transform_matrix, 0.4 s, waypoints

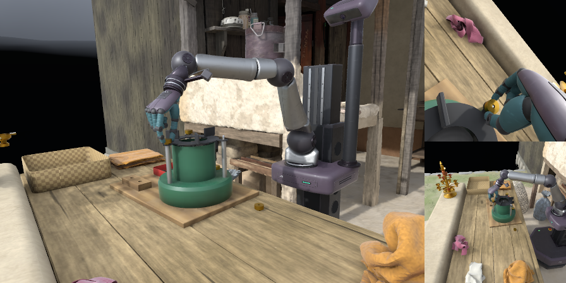R 704 -17 207, 0 0 -100, 96 28 0, 11, tips 15 28 124, 15 65 125, 7 43 66, -10 40 59, -21 39 53. Base. Camera 1136 675 347, -64 -74 -19, -75 66 -4
matrix: -0.279 0.960 0.000 0.704 0.960 0.279 -0.004 -0.017 -0.004 -0.001 -1.000 0.207; gripper: 0.011; thumb: 0.015 0.028 0.124; index: 0.015 0.065 0.125; middle: 0.007 0.043 0.066; ring: -0.010 0.040 0.059; little: -0.021 0.039 0.053
base: 0.000 0.000 0.000

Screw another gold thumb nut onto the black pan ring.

matrix: 0.211 0.977 -0.002 0.704 0.977 -0.211 -0.004 -0.017 -0.004 -0.001 -1.000 0.207; gripper: 0.000; thumb: 0.016 0.037 0.122; index: 0.017 0.058 0.123; middle: 0.007 0.044 0.063; ring: -0.010 0.041 0.056; little: -0.021 0.040 0.052
base: 0.000 0.000 -0.001
